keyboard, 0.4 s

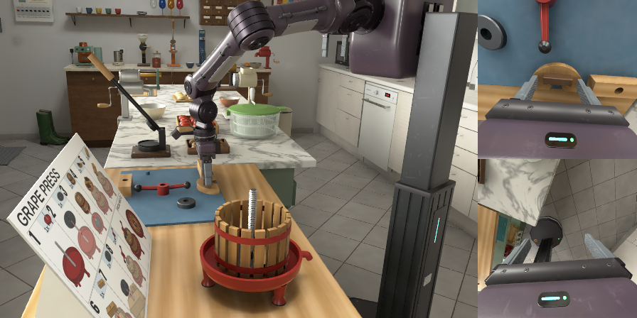R 385 105 1718, 0 100 0, 76 0 65, 110. L -88 454 1217, 5 100 1, -19 0 98, 78. Base. Camera 500, 1 31 95, 100 -3 0

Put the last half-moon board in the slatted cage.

L> x37
